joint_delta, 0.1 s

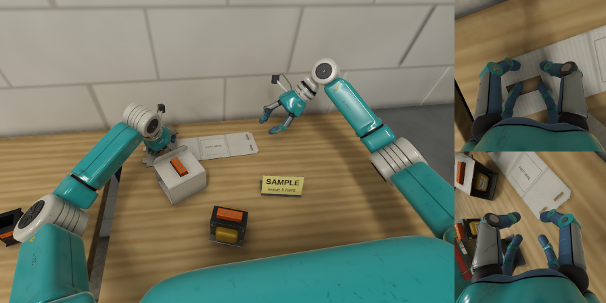R joints 68 29 -25 65 -96 95 -52, 582 -115 979, -1 61 -79, 1 -79 -61, 46, tips 0 -30 123, 30 0 123, 0 30 123, -29 0 123. L joints 58 39 -38 82 -128 81 -22, 628 223 881, 43 -13 -89, 39 -86 31, 44, tips 0 29 123, 29 0 123, 0 -28 123, -28 0 123. Torso joints 394. Camera 41 125 1461, 67 -14 -73, -16 -99 4

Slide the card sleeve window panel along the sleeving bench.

R501500500499500500500500t500499500i500500500m500500500r500500500 L504502501502506507502517t500508500i508500500m500485501r484500501
